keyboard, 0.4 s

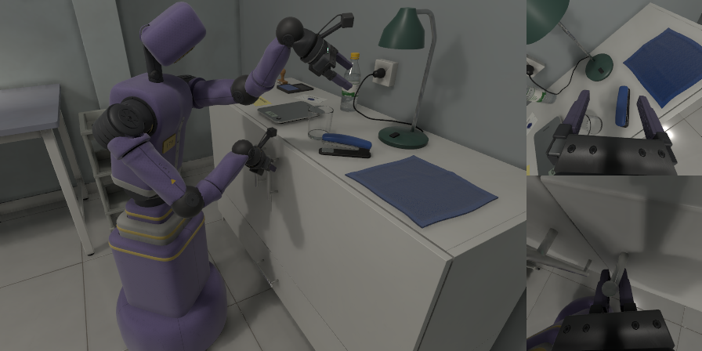R 22 523 957, 46 65 61, 80 0 -60, 12. L 206 189 825, 82 56 12, -16 43 -89, 68. Camera 679, 0 50 87, 100 0 0

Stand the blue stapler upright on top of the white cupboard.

R> x12 L> a3 s1
